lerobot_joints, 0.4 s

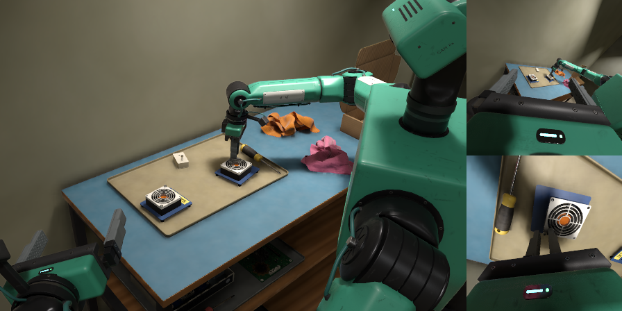R joints 41 70 -50 101 -106 86 -159, 523 -477 60, 1 0 -100, -8 100 0, 17. L joints 23 39 25 113 -64 85 -13, 499 350 415, 35 -93 -7, -88 -35 33, 110. Torso joints 645. Base. Camera 163 742 853, 24 -81 -53, -95 -32 5
{"right_j1.pos": 41.4, "right_j2.pos": 70.1, "right_j3.pos": -50.3, "right_j4.pos": 101.3, "right_j5.pos": -106.4, "right_j6.pos": 85.8, "right_j7.pos": -158.5, "right_grip.pos": 15, "left_j1.pos": 23.3, "left_j2.pos": 39.1, "left_j3.pos": 25.0, "left_j4.pos": 112.8, "left_j5.pos": -64.1, "left_j6.pos": 85.3, "left_j7.pos": -13.4, "left_grip.pos": 100, "t1.pos": 644.9, "forward.pos": 0.0, "left.pos": 0.0, "turn_left.pos": 0.0}

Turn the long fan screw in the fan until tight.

{"right_j1.pos": 41.5, "right_j2.pos": 69.9, "right_j3.pos": -50.3, "right_j4.pos": 101.1, "right_j5.pos": -106.4, "right_j6.pos": 85.9, "right_j7.pos": -158.5, "right_grip.pos": 0, "left_j1.pos": 23.3, "left_j2.pos": 39.1, "left_j3.pos": 25.0, "left_j4.pos": 112.8, "left_j5.pos": -64.1, "left_j6.pos": 85.3, "left_j7.pos": -13.4, "left_grip.pos": 100, "t1.pos": 644.9, "forward.pos": -0.1, "left.pos": -0.2, "turn_left.pos": 0.0}
